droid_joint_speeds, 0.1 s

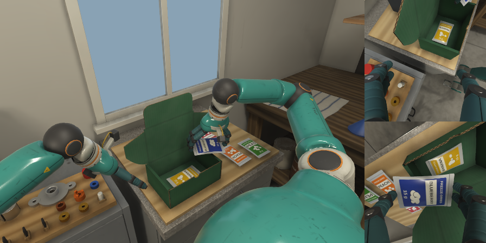R joints 102 72 -47 131 94 -103 14, 423 -172 1018, 30 -1 -95, 35 93 10, 109, tips 0 -65 146, 12 61 147, -12 61 147. L joints 97 85 -46 129 -74 70 -86, 430 128 1042, 25 -47 -85, -92 -39 -5, 126, tips 0 73 145, 12 -71 147, -12 -71 147. Torso joints 410. Base. Camera -67 238 1504, 72 -46 -53, -55 -83 -3

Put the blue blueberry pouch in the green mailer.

[0.03, -0.78, -0.46, -0.26, -0.42, 0.05, -0.38, 0.26, 0.000, 0.000, 0.000, 0.000, 0.000, 0.000, 0.000, 0.000, 0.000, -0.02, -0.01, -0.02, 0.01, -0.02, -0.01, 0.01, 0.00, 0.000, 0.000, 0.000, 0.000, 0.000, 0.000, 0.000, 0.000, 0.000, 0.007, 0.000, 0.000, 0.00]
